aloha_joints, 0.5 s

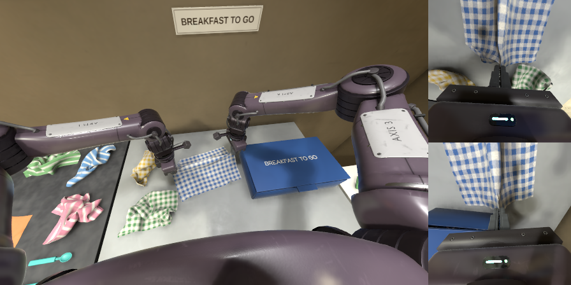R joints 99 29 -122 90 -63 8 49, 510 -158 84, -1 0 -100, 98 20 0, 2. L joints 90 34 -107 102 -73 -4 79, 447 128 85, 0 0 -100, -98 -20 0, 2. Torso joints 763. Base. Head -8 52. Camera 132 -10 667, 61 -9 -79, -14 -99 0
[1.562, 0.596, -1.871, 1.782, -1.270, -0.070, 1.381, 0.01, 1.726, 0.509, -2.121, 1.570, -1.094, 0.137, 0.853, 0.02, 0.763, 0.000, 0.000, 0.000, -0.139, 0.906]

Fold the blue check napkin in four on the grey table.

[1.780, 0.604, -1.972, 1.922, -1.245, 0.064, 1.600, 0.00, 1.835, 0.487, -2.113, 1.568, -1.152, 0.236, 0.765, 0.00, 0.762, 0.000, 0.000, 0.000, -0.139, 0.905]
